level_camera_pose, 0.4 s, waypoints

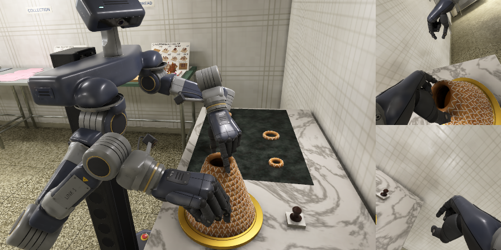R 34 375 360, 42 90 -9, 88 -43 -18, 12, tips 15 28 124, 15 67 126, 7 43 74, -10 40 66, -22 39 59. L 71 408 614, 0 100 0, -31 0 95, 55, tips 15 -1 125, 15 -99 126, 6 -43 68, -10 -41 61, -22 -40 55. Base. Camera 617, -2 43 90, 100 5 0
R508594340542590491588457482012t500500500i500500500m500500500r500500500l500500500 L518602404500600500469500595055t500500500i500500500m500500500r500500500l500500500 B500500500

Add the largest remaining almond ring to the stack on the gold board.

Rm500499499l501501499 L518601403500600500469500595058t500502500i500499500
